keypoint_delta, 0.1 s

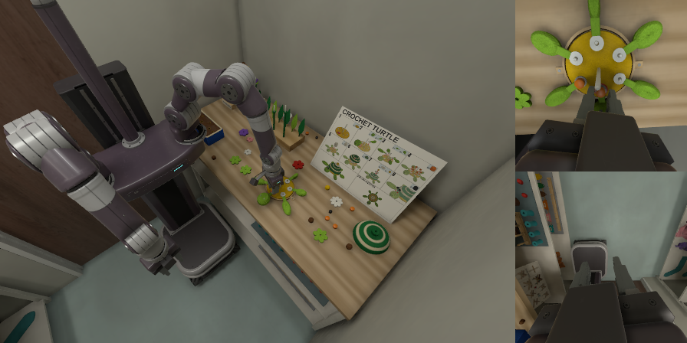R -308 754 214, 1 100 -1, -63 0 -77, 44. L 32 832 549, 5 100 2, 43 -1 -91, 25. Base. Camera 876, -4 79 61, 100 4 0

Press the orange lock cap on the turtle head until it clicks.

R500500500 L504499501491500496491500496 B500500500
